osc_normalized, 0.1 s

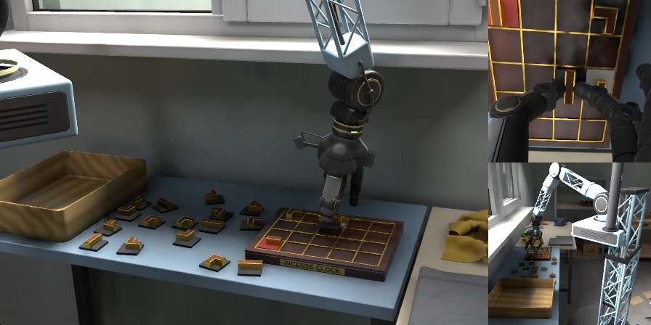R 721 13 70, -10 14 -99, 78 62 1, 9, tips 0 -17 176, 30 94 177, 0 15 177, -30 94 177. Camera -61 -992 624, 47 82 -33, 86 -51 -3

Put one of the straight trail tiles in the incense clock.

[-0.003, 0.000, -0.028, 0.000, 0.000, 0.000, 1.00, 0.000, 0.000, 0.000, 0.000, 0.000, 0.000, 0.000, 0.000, 0.000, 0.000, 0.000, 0.000]
